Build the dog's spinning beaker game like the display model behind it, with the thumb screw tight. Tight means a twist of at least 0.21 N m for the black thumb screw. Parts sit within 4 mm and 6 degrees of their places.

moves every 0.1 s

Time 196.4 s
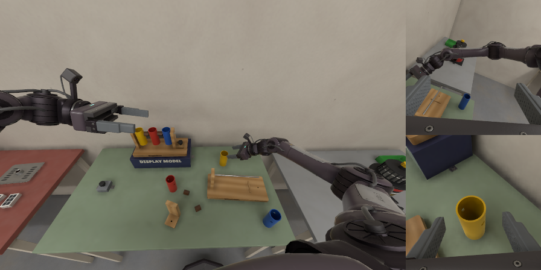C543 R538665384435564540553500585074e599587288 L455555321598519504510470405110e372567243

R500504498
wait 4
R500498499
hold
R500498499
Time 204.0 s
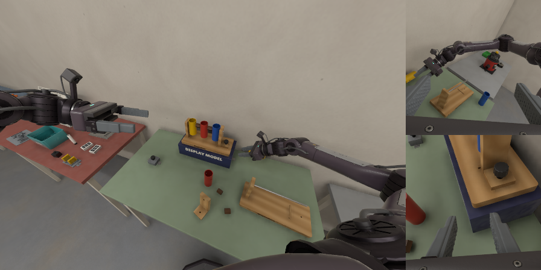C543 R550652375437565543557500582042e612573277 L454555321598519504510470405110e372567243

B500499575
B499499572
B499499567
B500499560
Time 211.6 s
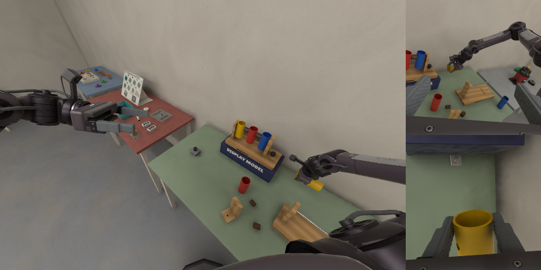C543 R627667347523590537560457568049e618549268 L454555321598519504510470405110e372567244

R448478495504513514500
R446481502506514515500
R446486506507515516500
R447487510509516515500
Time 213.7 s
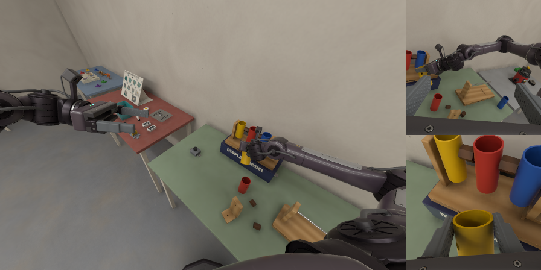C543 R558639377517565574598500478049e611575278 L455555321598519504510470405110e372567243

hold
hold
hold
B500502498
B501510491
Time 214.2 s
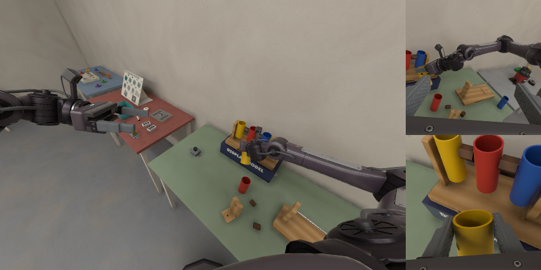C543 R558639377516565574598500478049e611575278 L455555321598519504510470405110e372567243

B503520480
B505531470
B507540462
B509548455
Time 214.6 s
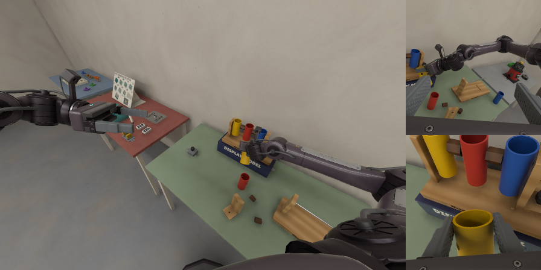C543 R557639377516565574598500478049e608576276 L454555321598519504510470405110e368567244

B510554448
B511557444
B511559442
B511560441
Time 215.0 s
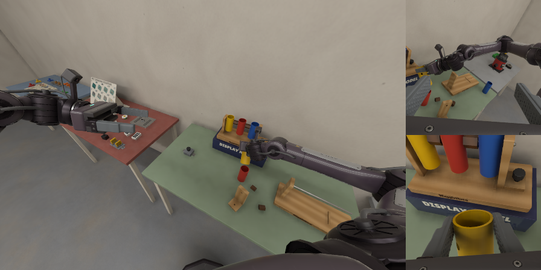C543 R558639377516565574598500478049e611576279 L454555321598519504510470405110e372567244

B511559442
B511555446
B509550451
B507543458
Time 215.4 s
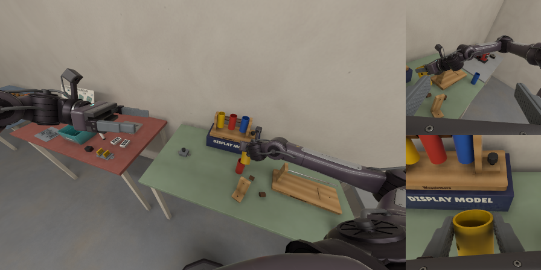C543 R559639377517565574598500478049e612575279 L455555321598518504510470405110e373567244

B506535466
B505526475
B502516484
hold
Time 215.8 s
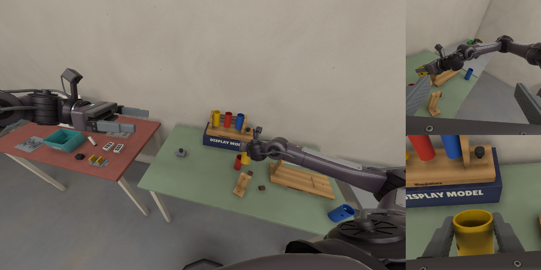C543 R559639377517565574598500478049e613575278 L455555321598518504510470405110e373567244

hold
hold
hold
hold
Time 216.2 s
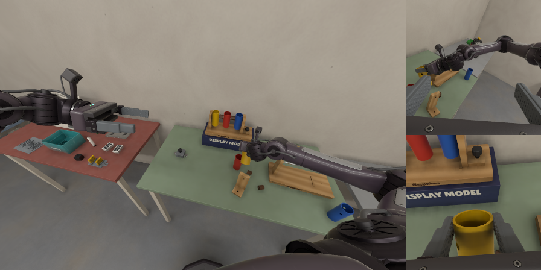C543 R558639377516565574598500478049e610575278 L454555321598519504510470405110e371567243

hold
hold
hold
hold
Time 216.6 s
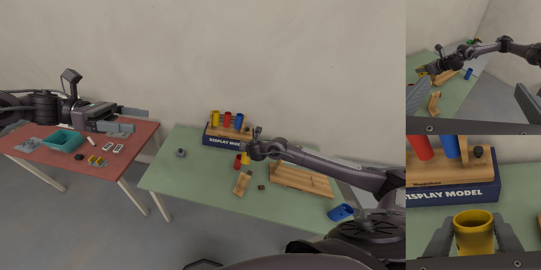C543 R558639377517565574598500478049e611575278 L455555321598519504510470405110e372567243

hold
R505500494501501500500
R511502488502502499500
R521504479505504499500
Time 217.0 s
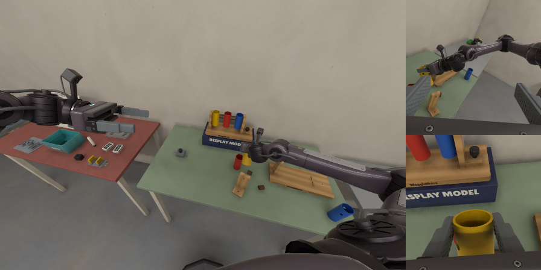C543 R561640374518564575597500477049e613573277 L455555321598519504510470405110e372567243

R530506471507506498500
R538507467508507498500
R542509466508508497500
R546509468508509497500
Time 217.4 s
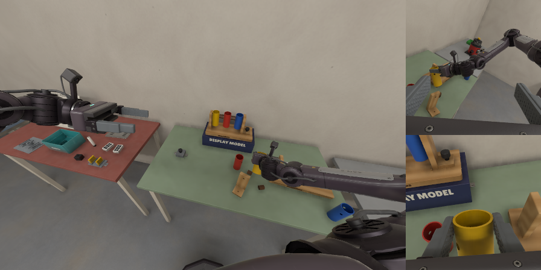C543 R576643361528554579595500467049e618561270 L455555321598519504510470405110e372567244

R548508471509509497500
R550507474509508496500
R551507476509508496500
R552506479508508496500
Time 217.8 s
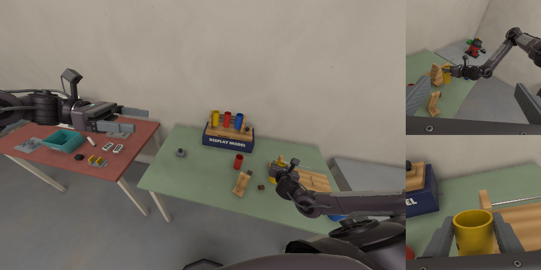C543 R598647350540543581590499456049e619560268 L454555321598519504510470405110e372567244

R553506481508508496500
R553506483508508496500
R553507484507508496500
R553507485506507496500
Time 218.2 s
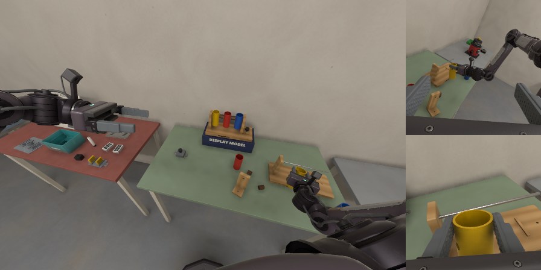C543 R621651342551531580584500446049e618562267 L454555321598519504510470405110e372567244

R554507485506507496500
R554507485506508495500
R554507486506508495500
R554507490506508495500
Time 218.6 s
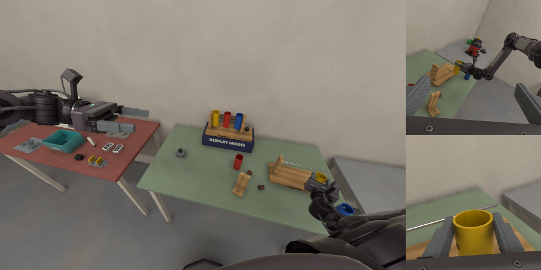C543 R646654337561520576578499438049e618568266 L454555321598519504510470405110e372567244

R554507495506507495500
R553507503506508495500
R551507510506508495500
R545506518505507495500
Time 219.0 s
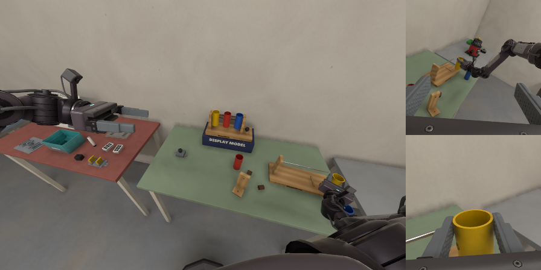C543 R669658338570508571571500430049e615579264 L454555321598519504510470405110e371567244

R536504524503506496500
R524503521502504497500
R512501513501502499500
R504500506501501500500
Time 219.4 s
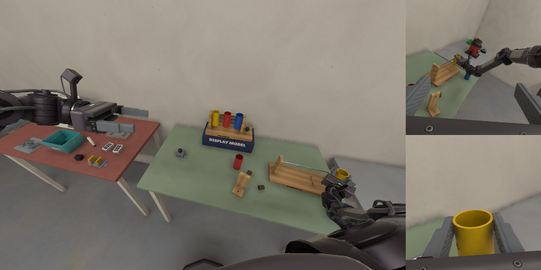C543 R681660346575502567567499425049e608591266 L454555321598519504510470405110e371567243

hold
hold
hold
hold
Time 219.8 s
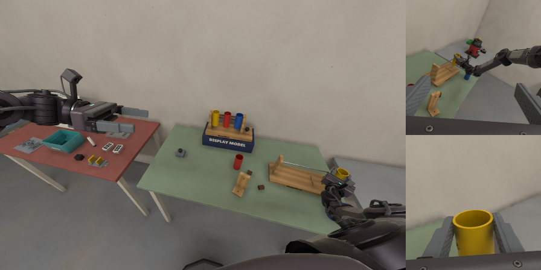C543 R682660347575501566566499425049e608592267 L454555321598519504510470405110e371567244

hold
R498498499
R498497500
hold
hold
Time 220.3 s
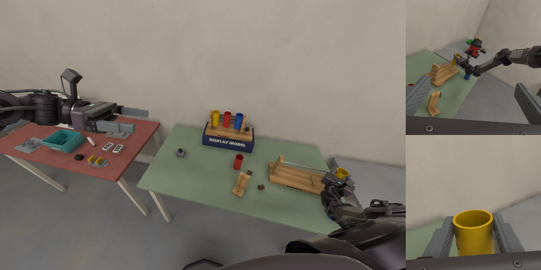C543 R681660347575501566566499425049e608592267 L454555321598519504510470405110e371567244

hold
R493498499
R487497500500499500500
R483497502
R481497504
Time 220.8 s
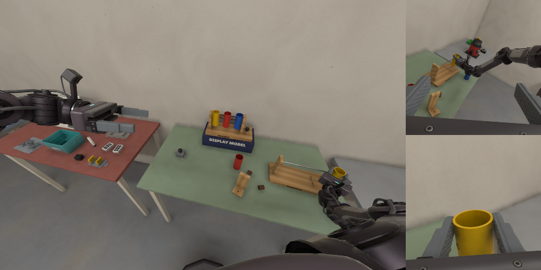C543 R677659348574502567567499426049e609590267 L454555321598519504510470405110e371567244

R479499505
R480498506
R480498505
R479498505
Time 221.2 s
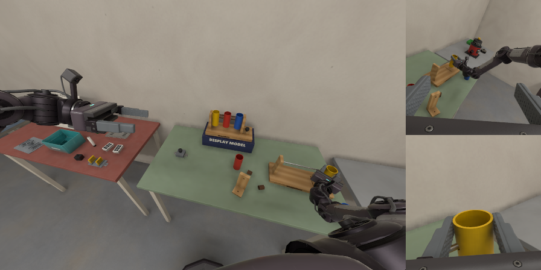C543 R668659351574502567567499426049e609589268 L454555321598519504510470405110e371567244

R476498507e497500507
R471499509e496501509
R464498511e494505509
R459498512
